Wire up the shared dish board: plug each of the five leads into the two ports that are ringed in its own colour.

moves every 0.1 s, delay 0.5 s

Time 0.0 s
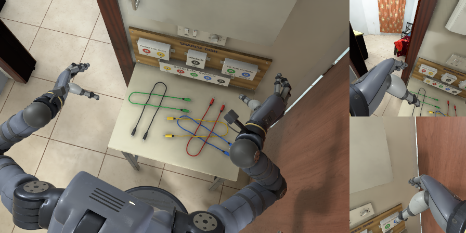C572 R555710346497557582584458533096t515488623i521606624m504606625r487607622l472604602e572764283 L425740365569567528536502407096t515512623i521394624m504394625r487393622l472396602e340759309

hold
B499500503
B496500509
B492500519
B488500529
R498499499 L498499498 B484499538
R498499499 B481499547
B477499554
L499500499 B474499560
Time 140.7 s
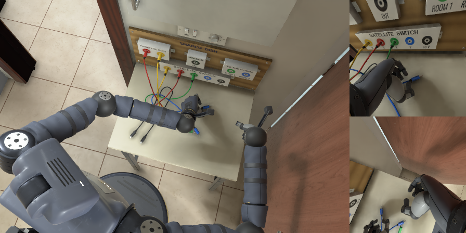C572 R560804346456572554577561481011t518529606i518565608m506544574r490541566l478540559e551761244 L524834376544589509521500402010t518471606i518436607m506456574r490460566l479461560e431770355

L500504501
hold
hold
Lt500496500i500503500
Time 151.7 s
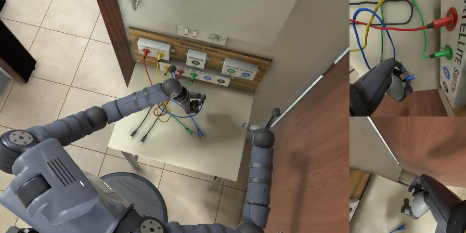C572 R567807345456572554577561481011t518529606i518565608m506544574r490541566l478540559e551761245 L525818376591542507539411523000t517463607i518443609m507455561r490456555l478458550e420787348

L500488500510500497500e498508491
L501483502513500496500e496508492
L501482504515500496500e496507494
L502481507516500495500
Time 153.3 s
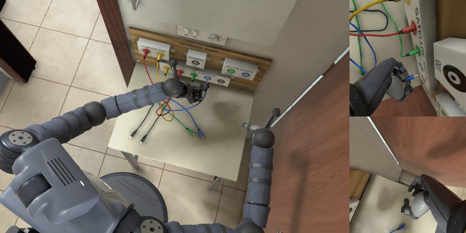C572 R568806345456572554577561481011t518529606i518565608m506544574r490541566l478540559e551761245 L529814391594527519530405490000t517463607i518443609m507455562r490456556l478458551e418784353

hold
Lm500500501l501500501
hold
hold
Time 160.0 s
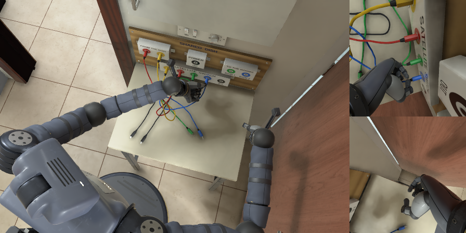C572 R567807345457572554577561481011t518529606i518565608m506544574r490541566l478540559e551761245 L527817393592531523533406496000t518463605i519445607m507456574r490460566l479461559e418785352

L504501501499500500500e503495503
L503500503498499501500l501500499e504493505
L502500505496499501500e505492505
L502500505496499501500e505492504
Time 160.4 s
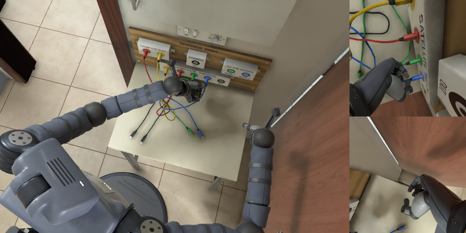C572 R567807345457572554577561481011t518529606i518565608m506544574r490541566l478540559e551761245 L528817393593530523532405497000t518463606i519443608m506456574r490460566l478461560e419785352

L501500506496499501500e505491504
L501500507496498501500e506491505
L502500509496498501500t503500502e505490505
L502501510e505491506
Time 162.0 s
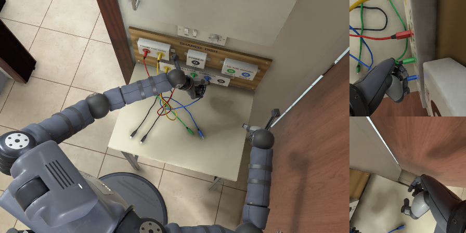C572 R567806344457572554577561481011t518529606i518565608m506544574r490541566l478540559e551761245 L530817397591534522533406507000t510461603i519442607m506456571r490460563l479461557e423775358

L501501508t509495500i502509496m500500499e503503495
L501501506t509494499r499500499e503503496
L501501506t509493498i502509495m500500498r499500498l500499499e503500498
Li501510495m500499498r500499498l500499498e502498500
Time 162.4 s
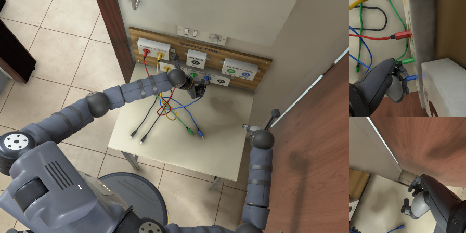C572 R567806344457572554577561481011t518529606i518565608m506544574r490541566l478540559e551761245 L530817397591534523533406507000t509461602i519442607m506456568r490459561l478460555e423774359

Lm500499498r500499498
Lt508493499i501509496m500499498r500499498l501499498
L501500506l500500499
L500500503t508496500i501505497m500501501r500500501l500500501e501503497
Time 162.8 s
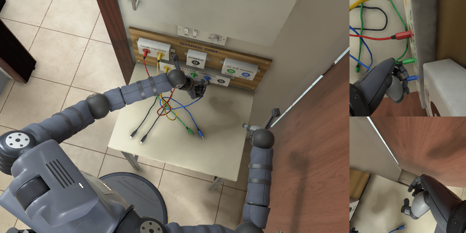C572 R567806345457572554577561481011t518529606i518565608m506544574r490541566l478540559e551761245 L530818397591534523533406507000t510462603i519443607m506456567r490458559l478460554e423777357

L498500499t507503502i500498499m500501505l500500503e500508493
R501500501 L498500499t506508504i499492500m500501508r500501505l501502507e500506494
R501499500 Lt505509502i499491501m500500505r500502508l501502507
L499500502t505509502r500502508
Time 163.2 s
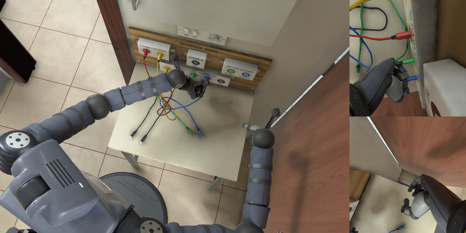C572 R567806345457572554577561481011t518529606i518565608m506544574r490541566l478540559e551761245 L530817397591534523533406507000t510462604i519443608m506455564r490457557l478459551e423777357

R499499500500499500500 L499499502t506508502m500500502r500502506
R494501501501497499500 L496498496t502502500m500500504r500500502
R489503501502494499500 L493494491500501500500t500499500m500500503r500500501e494511495
R484504500503489498500 L491491488501503500500t499498500e491512496
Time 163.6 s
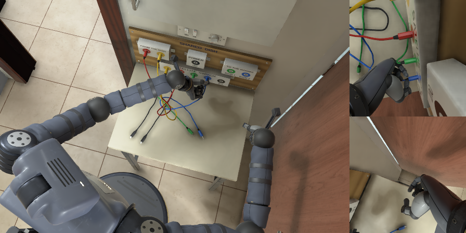C572 R568806345457572554577561481011t518529606i518565608m506544574r490541566l478540559e551761245 L530818396591534522534406507005t514466605i518437608m506456571r490459562l479461558e423779354

R481504500504486498500 L490491487502505500500i500501500
R479504501505484498500 L489491488503508501500t499499500r500500499
R477504502506483498500 L489491488503510501500
R477504501506483497500 L489490488503511500500
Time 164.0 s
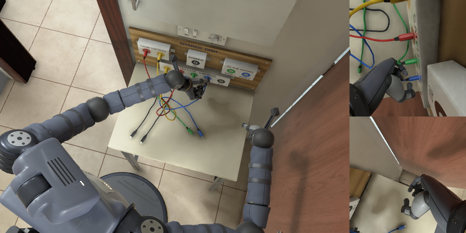C572 R565807345455572553578560485011t518529606i518565608m506544574r490541566l478540559e551761244 L528816395591534522533406507012t519473607i518434608m506456574r490460567l479461560e421781354

R477504501506482497500 L488490487504512500500
R477504501506482498500 L487489487504513501500
R477504502505483498500 L488489487504513501500
R477504502505483498500 L489489487504513500500
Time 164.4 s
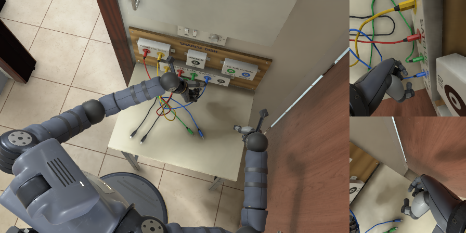C572 R556808345446570547581558508011t518529606i518565608m506544574r490541566l478540559e550763240 L524812389593534514535406500010t518471607i518435608m506456574r490460567l479461560e415785354

R476504502506482498500 L489489487504512500500e486499509
R476504501506482497500 L489489487504512500500
R476504501506482497500 L488489488504512501500
R476504502505482498500 L488489488504513501500
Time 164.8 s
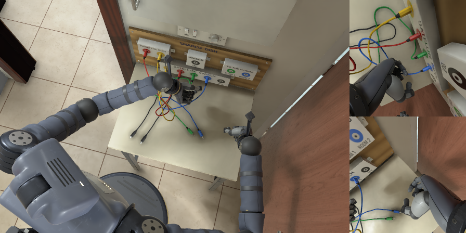C572 R546810345438569537578553533011t518529606i518565608m506544574r490541566l478540559e549764238 L518808383594535498534407488010t517471607i518435608m506456574r490460567l479461560e409786357

R476504502505483498500e499502504 L489488488504513500500
R477504502506483498500 L489489487504513500500
R476503502506482497500 L489489487504512501500
R476504502505482497500 L489489487504512501500
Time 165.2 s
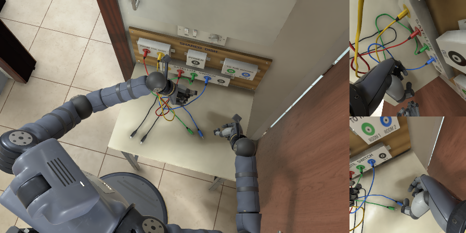C572 R536812346432569525568546557011t518529606i518565608m506544574r490541566l478540559e548766238 L513803377592536484532408476010t517471607i518435608m506456574r490460567l479461560e404786360

R476504501505483498500 L489488487504513500500
R476504501506483498500 L489489488504513501500
R476504502506482497500 L489488488504512501500
R476503502505482497500 L489488487504512500500
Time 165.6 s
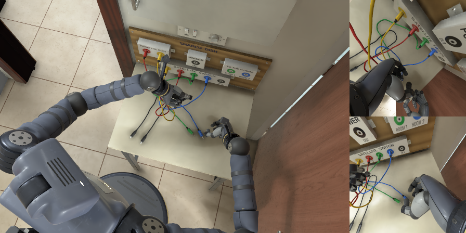C572 R525814346429570513552538577011t518529606i518565608m506544574r490541566l478540559e547768240 L508799371587538469527410465010t517471607i518435608m506456574r490460567l479461560e400785363

R476503502505482498500 L489489487504513500500
R475504502506483498500 L489489488504513501500
R475504501506483498500 L489488488504512501500
R475504501505482497500 L487487489504512501500e492487512
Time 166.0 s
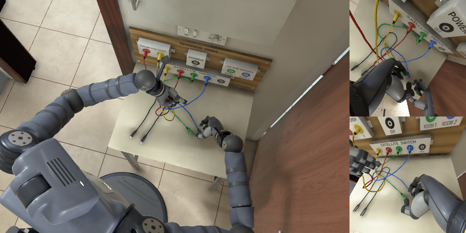C572 R515816346431572500531530590011t518529606i518565608m506544574r490541566l478540559e546771243 L503794365580541456521413455010t517471607i518435608m506456574r490460567l479461560e397783365

R476503501505482497500 L486487492504513500500e491485513
R475503502506483498500 L486488497504513500500
R475503502506483498500 L486489500504512501500
R475504501505482497500 L485489504504512501500
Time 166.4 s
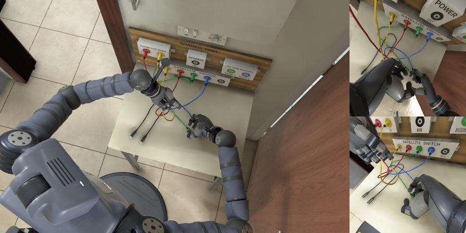C572 R505817346435575488507521597011t518529606i518565608m506544574r490541566l478540559e544774249 L498789359571545445512416447010t517471607i518435608m506456574r490460567l479461560e395781368

R476503501505482497500 L486490508504513501500
R475503501506483498500 L487493514504513500500
R475504501506483498500 L489495517504512500500
R475505501505482497500 L491496518504512501500
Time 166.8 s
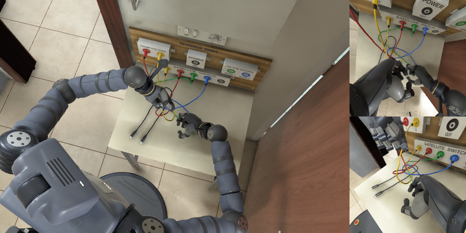C572 R494819347442579478482513597011t518529606i518565608m506544574r490541566l478540559e541777255 L492784357559549436502420440010t517471607i518435608m506456574r490460567l479461560e391775372

R475505501505482497500 L493497517504511501500
R476507500506483498500 L494498517503510500500
R477509500506483498500 L494498515503509500500
R479512499505485498500 L496498512503507501500
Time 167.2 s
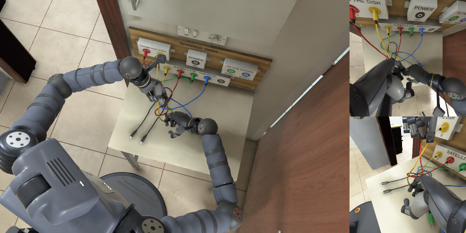C572 R484821347452583471457507590011t518529606i518565608m506544574r490541566l478540559e537780262 L486781362546554430491424436010t517471607i518435608m506456574r490460567l479461560e388771375

R482514499504487498500 L497499508502505501500
R488515498502492498500 L498500506501504500500
R493513498501496499500e496502504 L499500505501503500500
R497510499e499501501 L499499504
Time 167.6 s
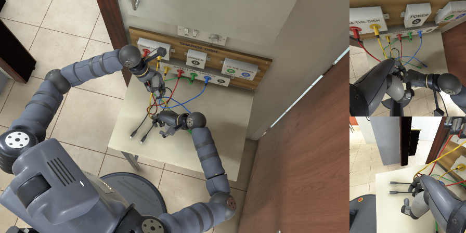C572 R473825347465588467433501574011t518529606i518565608m506544574r490541566l478540559e533782270 L482780369534558426481427434010t517471607i518435608m506456574r490460567l479461560e388767377

R499506499 L499499502501501500500
R500503500
hold
hold
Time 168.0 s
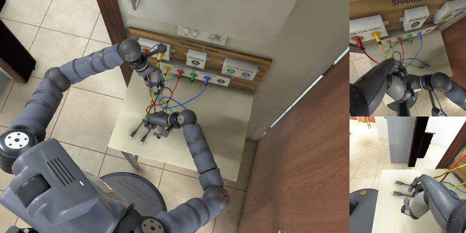C572 R469830346470589466426501567011t518529606i518565608m506544574r490541566l478540559e529784274 L481780372530559425478428434010t517471607i518435608m506456574r490460567l479461560e388766378

hold
R496501498499499501500t499497500i499503500
R491504496497498503500 L500500500
R488507495496498503500i500502500
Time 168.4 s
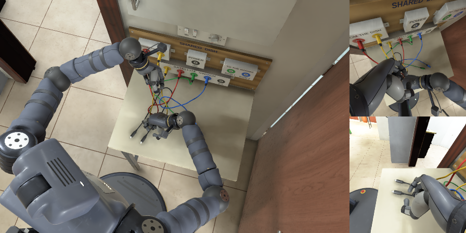C572 R468832346470589466426500567011t518529606i518565608m506544574r490541566l478540559e529784274 L481780372529560425477429434010t517471607i518435608m506456574r490460567l479461560e388765378

R487509495497498503500t500499500
R490509495498498502500
R493509495
R496507496
R497505497
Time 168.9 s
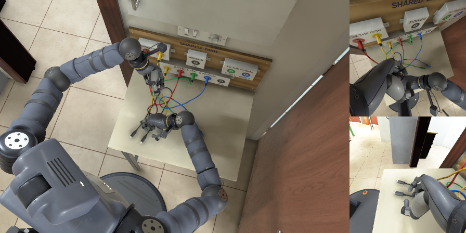C572 R465833345468587463424500565015t517526606i517568608m506544574r490541566l478540559e527785275 L481780373529560425477429434010t517471607i518435608m506456574r490460567l479461560e388765378

hold
R499501499
hold
hold
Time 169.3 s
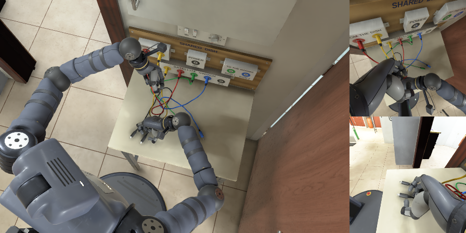C572 R462837343467586460423500564015t517526606i517568608m506544574r490541566l478540559e525787275 L481780373529560425477429434010t517471607i518435608m506456574r490460567l479461560e388765378

R500500500
hold
Rt500504500i500496500
R500500500t500505500i500495500
Ri500495500
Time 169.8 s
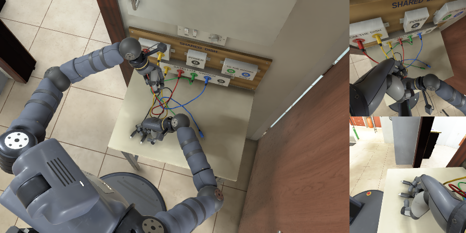C572 R461838342467586460423500564015t517526606i517568608m506544574r490541566l478540559e525788275 L481780373529560425477429434010t517471607i518435608m506456574r490460567l479461560e388765378

Ri501495500
Ri501495500
Rt501502500i501495500
Rt500503500i500495500
Rt500503500i500495500
Rt500503500i499500500
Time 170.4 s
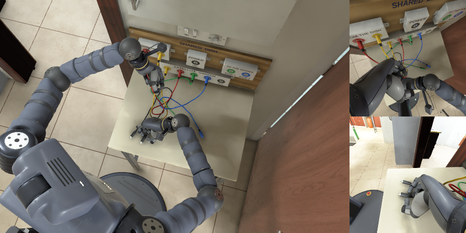C572 R461838342467586460423500564007t517531606i518563608m506544574r490541566l478540559e525788275 L481780373529560425477429434010t517471607i518435608m506456574r490460567l479461560e388765378

Rt500503500i500502500
Rt500503500i500502500
Rt500503500
Rt500503500
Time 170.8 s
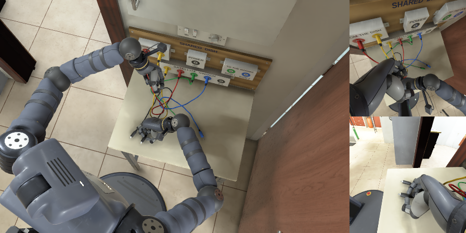C572 R461838342467586460423500564001t517534607i519556608m506544574r490541566l478540559e525788275 L481780373529560425477429434010t517471607i518435608m506456574r490460567l479461560e388765378

Rt500504500
Rt500504500
Rt500504500
Rt500504500
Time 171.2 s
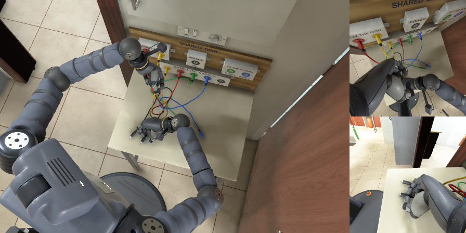C572 R461838342467586460423500564000t517537607i519558608m506544574r490541566l478540559e525788275 L481780373529560425477429434010t517471607i518435608m506456574r490460567l479461560e388765378

Rt501503498i501495498
Rm500500498r500500499l501500499
Rt500502498i500495498r500500498
Rt500503498i500496498m500500498r500500498l500500498
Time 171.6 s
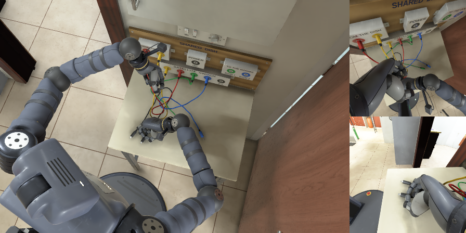C572 R461838342467586460423500564000t517541607i519558608m506544574r490541566l478540559e525788275 L481780373529560425477429434010t517471607i518435608m506456574r490460567l479461560e388765378

Rm500500498r500500498
Rt500499499i500500499m500500499r500500499l501500500
R500499500t500491502i499506501m500500502r500500501l501500501
R500498500t500486501i499510501r500500502l500500502
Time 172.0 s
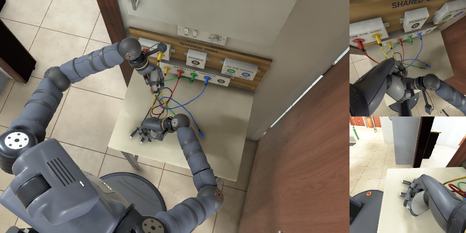C572 R462838342467586460423500564000t518544606i519555607m506544572r490540564l479540557e525788275 L481780373529560425477429434010t517471607i518435608m506456574r490460567l479461560e388765378

Ri499509501r500500502
R500499500m500500501
R500499500
R500498500
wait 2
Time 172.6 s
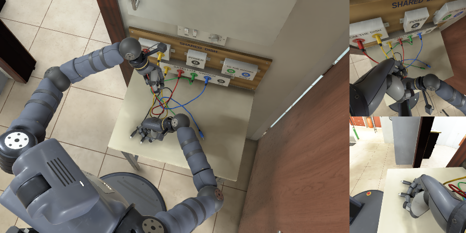C572 R462837342467586460423500564005t518533607i518562608m506544573r490540565l479540558e525787275 L481780373529560425477429434010t517471607i518435608m506456574r490460567l479461560e388765378

hold
R496504500502500498500
R493508501504500497500
R494509501504500497500
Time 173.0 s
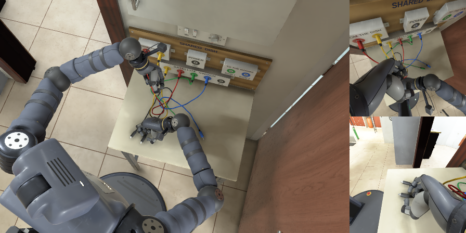C572 R462837342467586460423500564010t518529606i518565608m506544574r490540566l478540559e525787275 L481780373529560425477429434010t517471607i518435608m506456574r490460567l479461560e388765378

R498507501
R500504500
R500502500
hold
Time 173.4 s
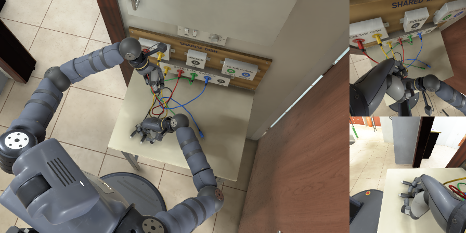C572 R460839343469588463423500564010t518529606i518565608m506544574r490540566l478540559e524788274 L481780373529560425477429434010t517471607i518435608m506456574r490460567l479461560e388765378

hold
Rt500504500i500496500
Rt500505500i500495500
hold
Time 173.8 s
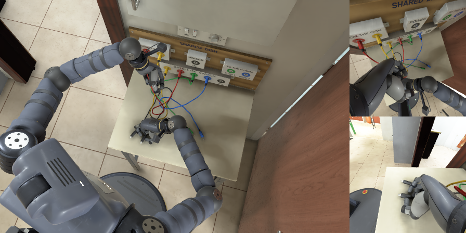C572 R460841343470589464423500564010t518529606i518565608m506544574r490540566l478540559e524788274 L481780373529560425477429434010t517471607i518435608m506456574r490460567l479461560e388765378

Ri501495500
Ri501495500
Rt500501500i501495500
Rt500505497i501494497
Rt502518489i503483488m500500498r500500498l501500498
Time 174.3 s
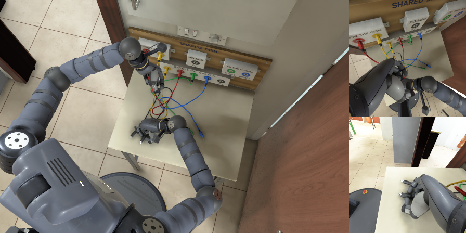C572 R460841343470589464423500564004t518534606i518561608m506544574r490540566l478540559e524789274 L481780373529560425477429434010t517471607i518435608m506456574r490460567l479461560e388765378

Rt504528479i506474478m500500497r500500497
Rt505530477i507473476m500500497l501500497
Rm500500497r500500497
Ri507472477m500500497r500500497l501500498
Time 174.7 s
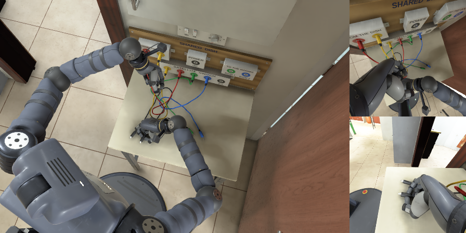C572 R460841343470589464423500564002t518534607i519558609m506544574r490540566l478540559e524789274 L481780373529560425477429434010t517471607i518435608m506456574r490460567l479461560e388765378

Rm500500497l500500498
Rt504529477i507471476m500500497r500500497l500500498
hold
Rt505529476m500500497r500501497l500501498
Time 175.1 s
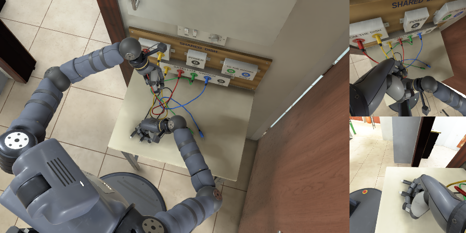C572 R460841343470589464423500564000t518536605i519557607m506544571r490540563l479540556e524789274 L481780373529560425477429434010t517471607i518435608m506456574r490460567l479461560e388765378

R500498500
R502490501500501500500 L497502498
R505481503499503500500m500501498r500501498l500501499 L495503496499499499500
R508477505497508501500 L494504495
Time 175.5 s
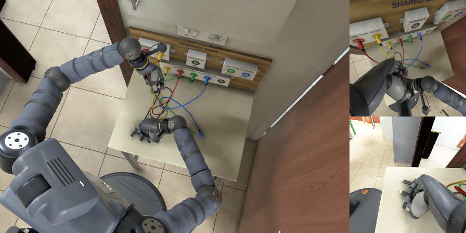C572 R460841343470589464423500564000t518537606i519557608m506544567r490540560l479540554e524789274 L481780373529560425477429434010t517471607i518435608m506456574r490460567l479461560e388765378

R511478506496513502500 L494504494500499499500
R515482505495516503500r500502499 L494504494500499499500
R518484504494518503500 L494504494500499499500
R519486504493518503500 L492506493500498499500
